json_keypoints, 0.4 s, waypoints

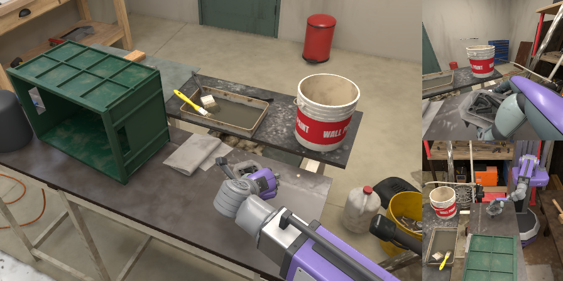R 571 -346 103, 44 -48 -76, -68 -73 6, 80, tips 15 5 123, 21 94 122, 3 106 123, -13 96 120, -28 95 102. Camera 343 299 856, 36 -66 -66, -89 -44 -4
{"arm": {"points": [517.5, -288.8, 194.0, 604.7, -309.6, 99.8, 536.7, -382.7, 106.1], "thumb": [14.6, 4.9, 122.5], "index": [21.0, 94.3, 121.5], "middle": [2.6, 105.7, 122.6], "ring": [-12.9, 96.5, 119.8], "little": [-28.2, 95.4, 101.7]}}

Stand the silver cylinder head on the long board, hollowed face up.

{"arm": {"points": [488.3, -210.0, 182.3, 567.6, -245.8, 89.3, 500.4, -298.2, 91.2], "thumb": [17.7, 36.0, 118.5], "index": [21.0, 82.9, 122.9], "middle": [4.8, 86.6, 124.3], "ring": [-12.1, 97.3, 119.7], "little": [-28.2, 95.5, 102.0]}}
